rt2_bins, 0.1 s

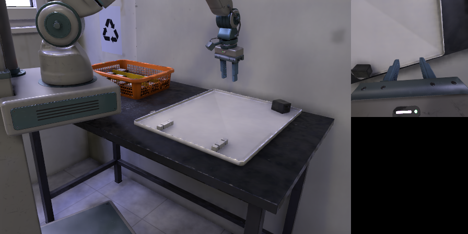R 659 -83 105, 18 1 -98, -2 100 1, 47. Base. Camera -158 -853 379, 54 75 -38, 82 -58 3

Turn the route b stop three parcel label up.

0 137 107 126 127 126 124 145 128 128 128
